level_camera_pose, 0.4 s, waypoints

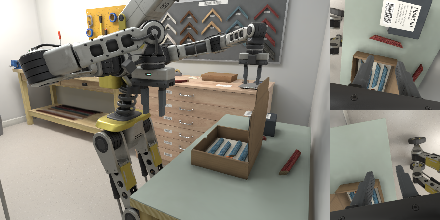R -33 189 626, 0 100 1, -89 0 46, 40. L 369 172 985, 0 100 0, 87 0 -50, 40. Base. Camera 417, 0 29 96, 100 1 0
R492547406500600501411500546040 L592543496500600500587500450040 B500500500

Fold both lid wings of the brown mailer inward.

R522540402501600502413500549040 L602540476498600497586500449040
